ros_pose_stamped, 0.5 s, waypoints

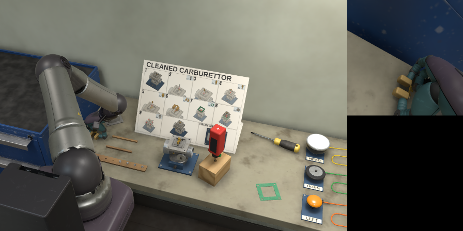R 552 257 -1, 1 3 -100, 16 99 3, 21, tips 16 21 106, 17 70 107, 6 43 73, -10 40 64, -21 39 58. Base. Camera -445 -399 1097, 72 23 -65, 30 -95 0
pose: {position: {x: 0.5521, y: 0.2572, z: -0.0006}, orientation: {x: 0.081, y: 0.997, z: 0.015, w: 0.004}}
gripper: {position: 0.0208}
thumb: {thumb_x: 0.0164, thumb_y: 0.0210, thumb_z: 0.1059}
index: {index_x: 0.0171, index_y: 0.0702, index_z: 0.1070}
middle: {middle_x: 0.0060, middle_y: 0.0434, middle_z: 0.0727}
ring: {ring_x: -0.0097, ring_y: 0.0401, ring_z: 0.0643}
little: {little_x: -0.0214, little_y: 0.0389, little_z: 0.0583}
base: {forward: 0.0000, left: 0.0000, turn_left: 0.000}

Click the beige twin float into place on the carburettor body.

pose: {position: {x: 0.5472, y: 0.2034, z: 0.0416}, orientation: {x: 0.086, y: 0.996, z: 0.015, w: -0.001}}
gripper: {position: 0.0058}
thumb: {thumb_x: 0.0174, thumb_y: 0.0270, thumb_z: 0.1049}
index: {index_x: 0.0181, index_y: 0.0642, index_z: 0.1060}
middle: {middle_x: 0.0060, middle_y: 0.0435, middle_z: 0.0667}
ring: {ring_x: -0.0097, ring_y: 0.0401, ring_z: 0.0585}
little: {little_x: -0.0208, little_y: 0.0397, little_z: 0.0537}
base: {forward: 0.0002, left: -0.0002, turn_left: -0.001}
